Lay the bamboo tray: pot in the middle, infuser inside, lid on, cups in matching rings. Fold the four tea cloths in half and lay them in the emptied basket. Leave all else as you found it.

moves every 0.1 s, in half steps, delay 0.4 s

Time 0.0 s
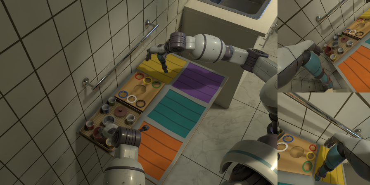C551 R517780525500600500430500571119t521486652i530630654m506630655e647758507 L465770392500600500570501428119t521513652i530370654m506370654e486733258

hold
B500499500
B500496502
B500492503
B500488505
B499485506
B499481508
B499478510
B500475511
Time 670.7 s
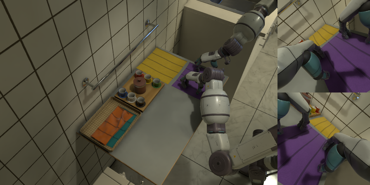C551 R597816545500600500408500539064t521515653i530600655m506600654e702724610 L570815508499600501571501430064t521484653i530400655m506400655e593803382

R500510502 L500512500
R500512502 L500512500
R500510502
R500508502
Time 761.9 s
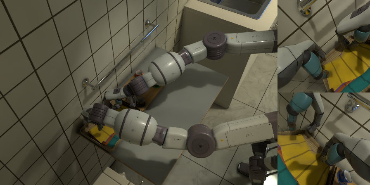C551 R452807468482598504404481521001t522547653i530568654m506569654e589733511 L433797436500600500570500428058t521481653i530403655m506403654e556750384

R493508507
R493510509
R495512509
R495512509
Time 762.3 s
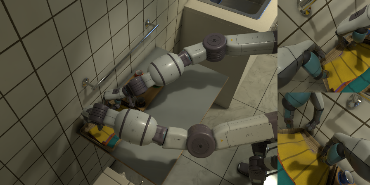C551 R451809470482598504404481521003t521546654i530570655m506570655e589734509 L433797436500600500570500428058t521481653i530403655m506403654e556750384

R497510507
R497508505
R496506503
R498504500
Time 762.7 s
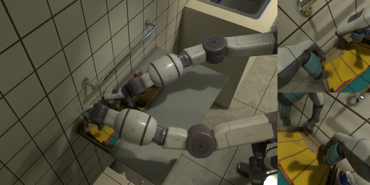C551 R450812472482598504404481521003t522546654i530570655m506570655e589736507 L432797436500600500570500428058t521481653i530403655m506403654e556750384

hold
Ri500501500m500501500
R500496500t500496500i500504500m500504500
R500490500t500499500i500501500m500501500
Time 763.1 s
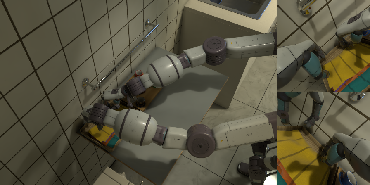C551 R449813472482598504404481521003t522546654i530570655m506570655e589737505 L432797436500600500570500428058t521481653i530403655m506403654e556750384

R500482500t500497500i500503500m500503500
R504476497t500500499i500500499m500500499
R506468497t500496500i500504500m500504500
R508464499t500499500i500501500m500501500
R510460497t500496500i500504500m500504500
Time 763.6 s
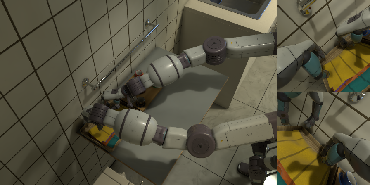C551 R449812472482598504404481521008t521544654i530572655m506572655e589737505 L432797436500600500570500428058t521481653i530403655m506403654e556750384

R513462494t500494500i500506500m500506500
R511468494
R508476497
R506488497
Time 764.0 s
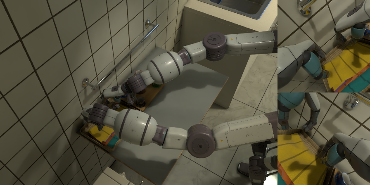C551 R450806472481598504404481521012t521542653i530574655m506575655e589733510 L432797436500600500570500428058t521481653i530403655m506403654e556750384

R504494499
hold
R500498500
hold
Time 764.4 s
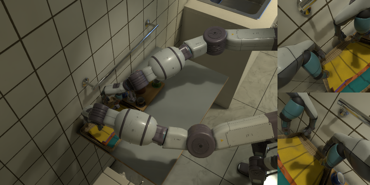C551 R452799471481598504404481521023t521536653i530580655m506580655e589728515 L433797436500600500570500428058t521481653i530403655m506403654e556750384

hold
R506496497t500498500i500502500m500502500 L506496497t500499500i500501500
R513492494t500499500i500501500m500501500 L511492492502500502500
R523486491500502498500t500496500i500504500m500504500 L516486487e510516460
R532482485t500499500i500501500m500501500 L522482483502500502500t500502500i500498500m500499500
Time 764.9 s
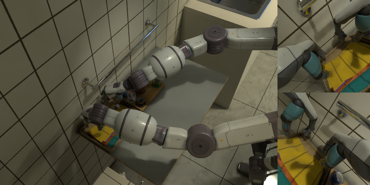C551 R453798471482598504404481521024t521536653i530580655m506580655e590728516 L432797436500600500570500428058t521481653i530403655m506403654e556750384

R536478483499502496500t500496500i500504500m500504500 L526478482502500502500t500503500m500498500
R538478484t500499500i500501500m500501500e506490527 L528480482504500501500t500502500m500499500
R538478482499502496500t500495500i500504500m500504500 L528480482504500501500t500504500i500496500m500496500
R540480484499502494500t500499500i500501500m500500499 L529482479502500502500t500501500i500499500m500499500
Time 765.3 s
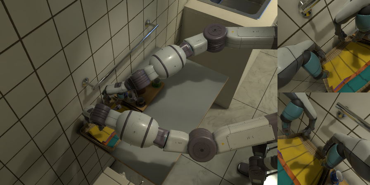C551 R455797470482598504404482521027t521535653i530582655m506582655e590726519 L435795435499600501570501428057t521480653i530403655m506403654e557753379

R542482484t500496500i500503500m500503500 L532482481502500502500t500504500i500496500m500496500
R543482488499502496500t501499500i500501500m500501500 L534482481t500501500i500499500m500499500
R543486492t501496500i500504500m500504500 L534484483502500500500t500505500i500496500m500496500
R545490493500502498500t500499500i500501500m500501500 L534488485502498502500t500501500i500499500m500499500
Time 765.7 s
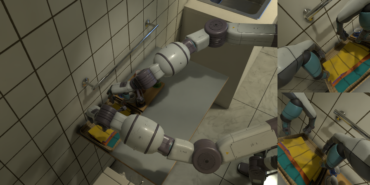C551 R464792466484599504404483523033t521532653i530585655m506585655e591724525 L440791431497600503570504428061t521483653i530401655m506401654e561758369

R546492497500502498500t500496500i500504500m500504500 L534492485t500504500i500496500m500496500
R546492499500502498500t500499500i500501500m500501500 L536492485502498500500t500501500i500499500m500499500
R547492501500502498500t500495500i500504500m500504500 L536492485502496500500t500504500i500496500m500496500
R546494499500502498500t500499500i500501500m500501500 L538494486502496500500t500501500i500499500m500499500
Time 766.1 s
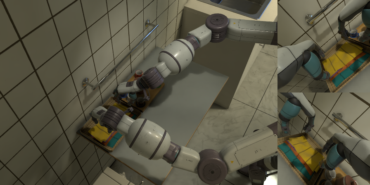C551 R473788463485599504404485524039t521529653i530588655m506588654e593720531 L447787427495600504570506429067t521486653i530398655m506398654e565762359

R546492499500502498500t500496500i500503500m500504500 L538492486502498500500t500504500i500496500m500496500
R546492499500502498500t500499500i500501500m500501500 L538494486502498500500t500501500i500499500m500499500
R546494499500502498500t500496500i500504500m500504500 L536494485502498500500t500505500i500496500m500496500
R548494499t500499500i500501500m500501500 L536492486502498500500t500502500i500499500m500499500
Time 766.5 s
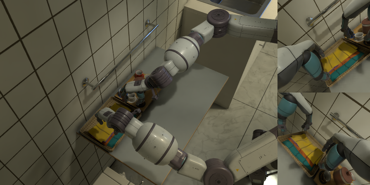C551 R483786463486599504404485525044t521526653i530591655m506591654e596719538 L455785424494600505571508430073t521489653i530395655m505395654e570765351

R547492501500502498500t500496500i500504500m500504500 L536492485502498502500t500505500i500496500m500496500
R546492499t500499500i500501500m500501500 L538492486502498502500t500501500i500499500m500498500
R546494499502502498500t500495500i500504500m500504500 L538494484t500504500i500496500m500495500
R546492499502502500500t500499500i500501500m500501500 L538494486500498500500t500501500i500499500m500498500
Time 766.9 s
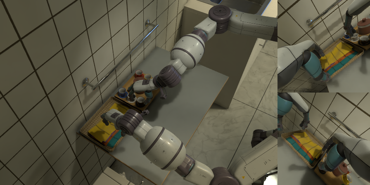C551 R493784463486599503405485527050t521523653i530594655m505594655e598717544 L463783421493600506573509432079t521492653i530392655m505392654e576768343

R546492499500502500500t500496500i500504500m500504500 L538492484502496500500t500505500i500495500m500496500
R546492499500502498500t500499500i500501500m500501500 L538492486502496500500t500502500i500498500m500499500
R546492499t500495500i500504500m500504500 L536492485t500505500i500495500m500496500
R546492499500502498500t501499500i500501500m500501500 L536492486502498500500t501502500i500499500m501498500
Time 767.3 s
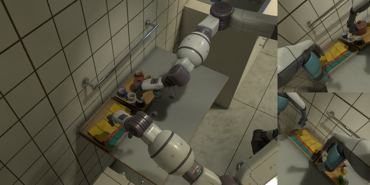C551 R502783463486599503405486528055t521520653i530596655m505596655e601716550 L471782419491599507574511433085t521495653i530389655m505389654e581769335

R547494501500504498500t501496500i500504500m500504500 L538494484502498500500t501505500i500496500m501495500e525492462
R546494499t500499500i500501500m500501500 L538494486500498500500t500506500i500493500m500493500
R544494497t500495500i500504500m500504500 L536492486500498500500t500509500m500490500
R540494500502502500500t500498500i500501500m500501500 L532494487502498500500t500510499i500493500m500489500
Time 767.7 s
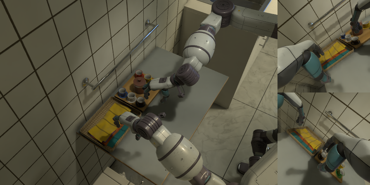C551 R513781463486599504406485529061t521517653i530599655m505599655e603714554 L479780416490599508575512435093t521499653i530385655m505386654e587770328

R535494501t500496500i500504500m500504500 L527494488502498500500i500494499
R526496498t500494500i500506500m500506500 L521496493502498500500i500495499
R518498499t500490500i500510500m500510500 L516498496
R510498501500502498500t500489500i500511500m501511500 L510500497500500500500
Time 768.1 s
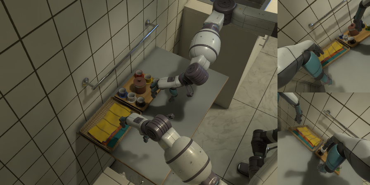C551 R523780463486599504406486531068t521514653i530602655m505602655e606714557 L487778413490599508576513436106t521505653i530378655m506379655e592768320

R504498499t500488500i500511500m501511500
R502500498t500489500i500511500m500511500
Rt500489499i500507500m500511500
Rt500491499i500509499m500510500
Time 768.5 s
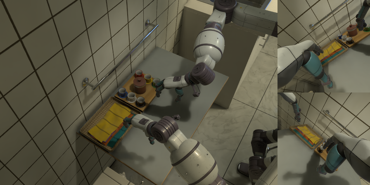C551 R530779463486599505406485532082t521507653i530610655m505610655e607713559 L493777411489599509577514438119t521514652i530370654m506370655e596768316

hold
hold
hold
hold
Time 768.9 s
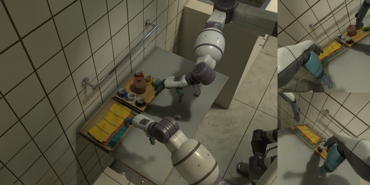C551 R531778463487599504406486533111t521492653i530624655m506624655e607713559 L493777410489599509577514438119t521514652i530370654m506370655e596768315

hold
hold
hold
hold
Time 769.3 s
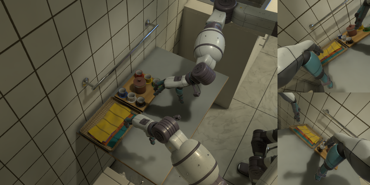C551 R531778463487599504406486532119t521486652i530629654m506630655e607713559 L493777410489599509577514438119t521514652i530370654m506370655e596768315

hold
hold
hold
hold
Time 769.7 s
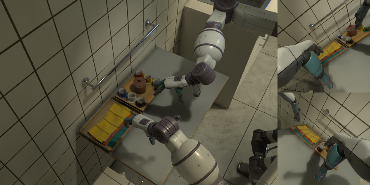C551 R531778463487599504406486532119t521487652i530629654m506630655e607713559 L493777410489599509577514438119t521514652i530370654m506370655e596768315

hold
hold
hold
hold
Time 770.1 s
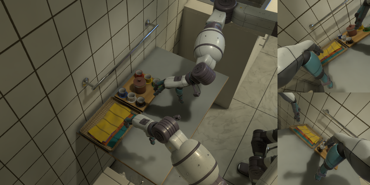C551 R531778463487599504406486532119t521487652i530629654m506630655e607713559 L493777410489599509577514438119t521514652i530370654m506370655e596768315

done
